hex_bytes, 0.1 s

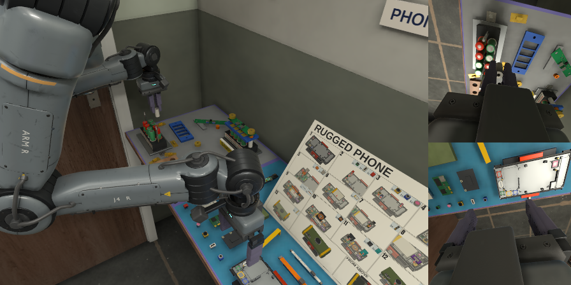R 46 571 389, 0 100 0, 51 0 -86, 94. L -230 561 965, 0 100 0, 86 0 51, 15. Base. Camera 1497, -1 60 80, 100 2 0

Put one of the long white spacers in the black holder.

8008008008008008000008BB7847AB800800800DE9800800800
